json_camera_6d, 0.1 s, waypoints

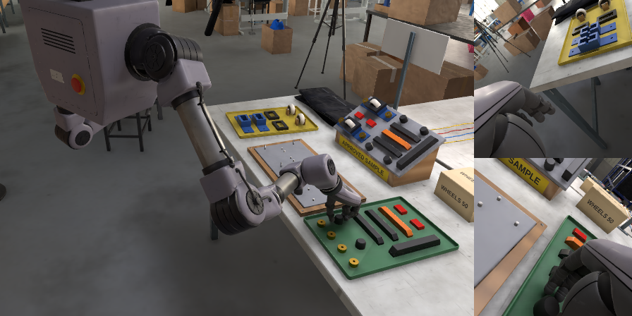R 304 174 1197, -2 86 50, 93 -16 32, 30, tips 15 24 124, 22 69 125, 5 69 125, -11 40 66, -27 38 59. L -312 -200 1600, -2 86 51, -62 39 -69, 96, tips 15 12 123, 26 -105 124, 5 -106 125, -16 -106 122, -40 -102 103. Base. Camera 773, 2 -86 -50
{"right": {"position": [0.304, 0.174, 1.197], "rotation": [-0.361, -0.476, 0.802, 0.932, -0.163, 0.323], "gripper": 0.030, "thumb": [0.015, 0.024, 0.124], "index": [0.022, 0.069, 0.125], "middle": [0.005, 0.069, 0.125], "ring": [-0.011, 0.040, 0.066], "little": [-0.027, 0.038, 0.059]}, "left": {"position": [-0.312, -0.200, 1.600], "rotation": [0.787, 0.326, -0.523, -0.616, 0.387, -0.686], "gripper": 0.096, "thumb": [0.015, 0.012, 0.123], "index": [0.026, -0.105, 0.124], "middle": [0.005, -0.106, 0.125], "ring": [-0.016, -0.106, 0.122], "little": [-0.040, -0.102, 0.103]}, "base": [0.000, 0.000, 0.000]}

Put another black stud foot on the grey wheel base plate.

{"right": {"position": [0.304, 0.175, 1.198], "rotation": [-0.364, -0.472, 0.803, 0.931, -0.166, 0.325], "gripper": 0.022, "thumb": [0.015, 0.029, 0.124], "index": [0.022, 0.064, 0.125], "middle": [0.005, 0.065, 0.125], "ring": [-0.011, 0.040, 0.066], "little": [-0.027, 0.038, 0.059]}, "left": {"position": [-0.312, -0.201, 1.599], "rotation": [0.785, 0.323, -0.528, -0.619, 0.386, -0.684], "gripper": 0.096, "thumb": [0.015, 0.012, 0.123], "index": [0.026, -0.105, 0.124], "middle": [0.005, -0.106, 0.125], "ring": [-0.016, -0.106, 0.122], "little": [-0.040, -0.102, 0.103]}, "base": [0.000, -0.001, 0.000]}
